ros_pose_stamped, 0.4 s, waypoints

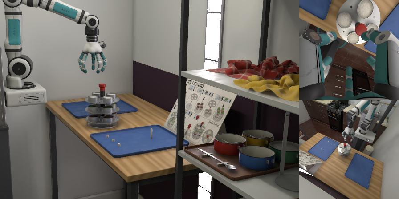R 413 -111 314, -1 0 -100, -42 -91 1, 93, tips 0 -55 147, 52 -17 147, 32 44 146, -32 44 147, -51 -17 146. Base. Camera -348 -2233 707, 45 86 -24, 89 -46 2
pose: {position: {x: 0.4128, y: -0.1106, z: 0.3143}, orientation: {x: 0.977, y: -0.213, z: -0.003, w: 0.002}}
gripper: {position: 0.0934}
thumb: {thumb_x: 0.0000, thumb_y: -0.0549, thumb_z: 0.1467}
index: {index_x: 0.0516, index_y: -0.0167, index_z: 0.1468}
middle: {middle_x: 0.0322, middle_y: 0.0442, middle_z: 0.1465}
ring: {ring_x: -0.0320, ring_y: 0.0441, ring_z: 0.1467}
little: {little_x: -0.0515, little_y: -0.0167, little_z: 0.1462}
base: {forward: 0.0000, left: 0.0000, turn_left: 0.000}

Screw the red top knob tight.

finished: true
